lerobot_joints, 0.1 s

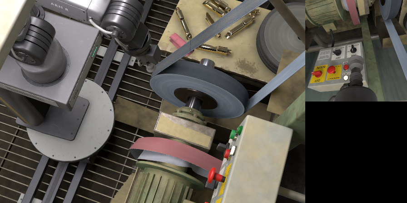R joints -4 -12 -5 110 -4 64 1, 440 -21 1240, 32 -5 -94, 2 100 -5, 40. Torso joints 516. Camera 581 -395 2164, -11 30 -95, 94 33 -1
{"j1.pos": -4.1, "j2.pos": -12.2, "j3.pos": -5.1, "j4.pos": 109.7, "j5.pos": -4.1, "j6.pos": 63.5, "j7.pos": 0.6, "grip.pos": 100, "t1.pos": 516.2}

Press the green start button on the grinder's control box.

{"j1.pos": -3.4, "j2.pos": -12.5, "j3.pos": -5.6, "j4.pos": 115.7, "j5.pos": -5.2, "j6.pos": 48.0, "j7.pos": 1.1, "grip.pos": 100, "t1.pos": 516.2}
